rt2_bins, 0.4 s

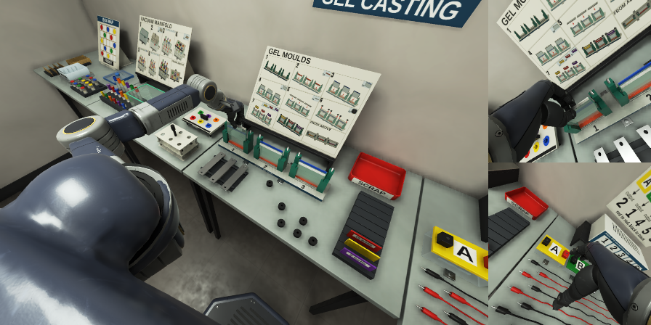R 452 -359 203, 0 0 -100, 100 0 0, 96, tips 15 -12 123, 21 106 124, 4 106 125, -13 107 122, -28 104 102. L 571 448 134, 6 0 -100, -100 2 -6, 0, tips 15 -41 124, 23 -54 125, 6 -53 125, -10 -43 56, -22 -42 51. Base. Head 37 49. Camera 95 48 616, 52 40 -75, 60 -80 0

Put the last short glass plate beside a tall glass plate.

0 128 128 128 128 128 128 0 128 128 128 128 128 128 128 128 128 128 128 128 128 128 128 128 128 125 128 128 128 255 128 128 128 128 128 128 128 128 128 128 128 128 128 128 128 128 128 128 128 128
